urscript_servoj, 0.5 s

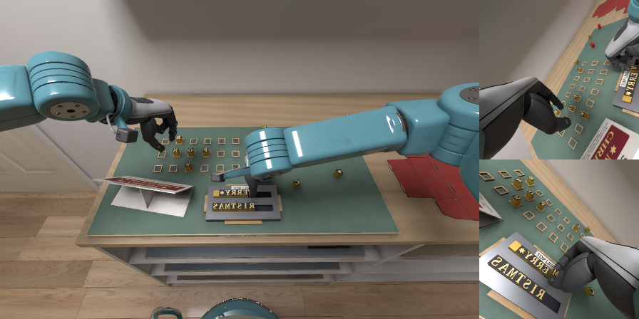R joints 90 20 -103 114 52 -83 101, 417 -34 54, -21 -1 -98, 98 -2 -21, 6, tips 15 30 124, 16 58 125, 7 44 65. L joints 96 57 -91 123 63 -61 47, 477 170 166, 0 0 -100, -89 46 0, 11, tips 15 -29 124, 16 -65 126, 6 -43 74. Torso joints 310. Base. Head 0 52. Camera 143 0 519, 62 0 -78, 0 -100 0
servoj([1.5734, 0.3559, -1.7998, 1.9925, 0.9144, -1.4502, 1.7574]) # right
rq_move(240) # right
set_thumb([0.015, 0.030, 0.124]) # right
set_index([0.016, 0.058, 0.125]) # right
set_middle([0.007, 0.044, 0.065]) # right
servoj([1.6809, 0.9891, -1.5828, 2.1527, 1.0996, -1.0705, 0.8130]) # left
rq_move(227) # left
set_thumb([0.015, -0.029, 0.124]) # left
set_index([0.016, -0.065, 0.126]) # left
set_middle([0.006, -0.043, 0.074]) # left
set_torso([0.310])
set_base([0.000, 0.000, 0.0000])
set_head([-0.0022, 0.9002])

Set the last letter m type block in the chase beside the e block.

servoj([1.5438, 0.3323, -1.8759, 2.0919, 0.6718, -1.5393, 1.9160]) # right
rq_move(255) # right
set_thumb([0.016, 0.038, 0.122]) # right
set_index([0.016, 0.052, 0.124]) # right
set_middle([0.007, 0.044, 0.064]) # right
rq_move(226) # left
set_head([-0.0049, 0.8997])
